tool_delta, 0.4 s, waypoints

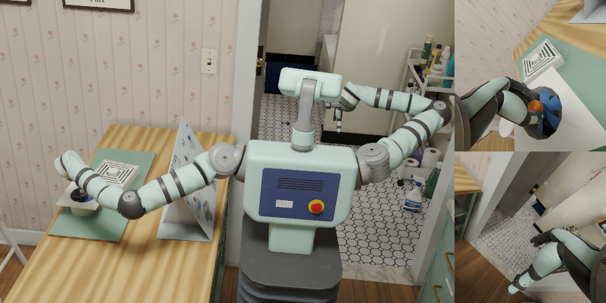R 469 936 1753, 0 100 0, 7 0 100, 81, tips 13 -10 103, 18 89 104, 3 90 105. L -460 1119 1509, 0 100 -1, 7 -1 -100, 23, tips 15 -21 105, 21 -57 105, 5 -57 105. Base. Camera 1207, 3 52 85, 100 -5 0

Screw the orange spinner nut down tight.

R500500500500500500500t500500500 L502500497500500410506t500503500i500497500m500497500 B500500500
